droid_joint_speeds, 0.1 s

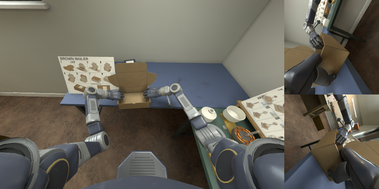R joints 32 37 -56 67 83 -61 -107, 558 -50 815, 46 30 -83, -20 95 24, 16, tips 13 35 122, 22 66 125, 4 65 125, -12 64 122, -27 64 109. L joints 6 26 16 70 46 -90 -122, 548 179 801, 49 -17 -85, 9 99 -14, 4, tips 16 -37 124, 21 -56 124, 3 -54 125, -12 -55 121, -27 -57 108. Torso joints 579. Base. Head 0 53. Camera 103 -1 1433, 61 0 -79, 0 -100 0

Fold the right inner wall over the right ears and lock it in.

[-0.01, 0.01, -0.09, 0.13, -0.26, 0.10, 0.29, 0.94, -0.010, -0.150, 0.060, 0.010, 0.120, 0.030, 0.000, 0.050, 0.030, 0.006, 0.019, 0.025, 0.000, 0.000, 0.000, 0.00, 0.00, 0.00, -0.01, 0.00, 0.00, 0.00, 1.00, 0.000, 0.000, 0.000, 0.000, 0.000, 0.000, 0.000, 0.000, 0.000, 0.000, 0.000, 0.000, 0.000, 0.000, 0.000, 0.000, 0.000, 0.000, 0.00, 0.00, 0.00]
